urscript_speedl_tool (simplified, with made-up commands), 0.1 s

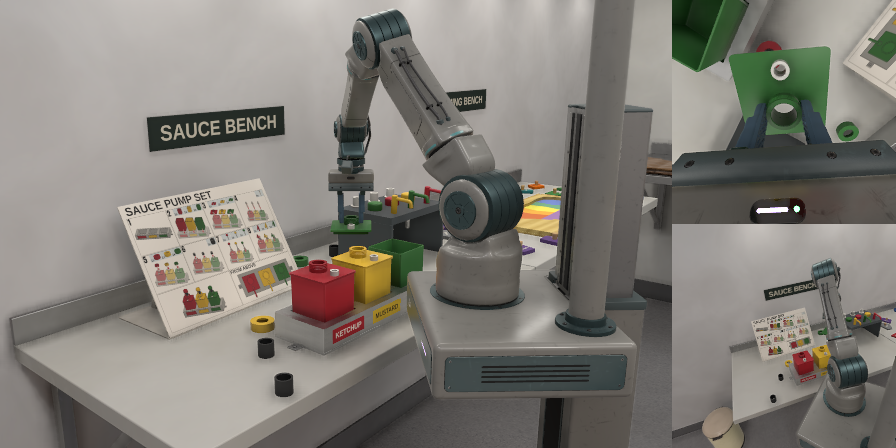R 34 386 1567, 0 100 1, -100 0 4, 37. Base. Camera 564, 0 25 97, 100 1 0

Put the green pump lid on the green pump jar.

speedl(in_tool([0.092, -0.077, -0.058, -0.02, -0.02, -0.67]), a=5)
rq_move(182)
set_base([0.000, 0.000, 0.00])
